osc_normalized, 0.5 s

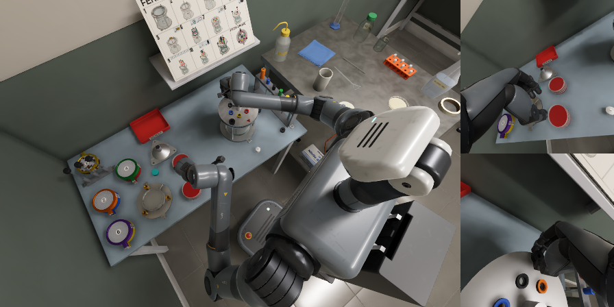R 646 -280 183, 2 0 -100, 89 -45 1, 16, tips 6 30 122, 25 59 124, 6 65 125, -14 43 56. L 477 133 244, 1 1 -100, -100 -3 -1, 37, tips 17 -20 124, 26 -73 125, 6 -73 125, -13 -40 66. Base. Camera 177 230 1043, 27 -30 -92, -77 -64 -2

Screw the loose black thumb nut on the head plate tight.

[-0.002, -0.008, 0.045, 0.005, 0.005, 0.065, 0.50, -0.091, -0.202, 0.062, 0.004, 0.097, 0.027, 0.000, 0.128, 0.043, 0.000, -0.003, 0.006, -0.003, 0.002, 0.000, 0.000, 0.000, 0.000, 0.23, 0.000, 0.000, 0.000, 0.000, 0.000, 0.000, 0.000, 0.000, 0.000, 0.000, 0.000, 0.000, 0.000, 0.000, -0.002]
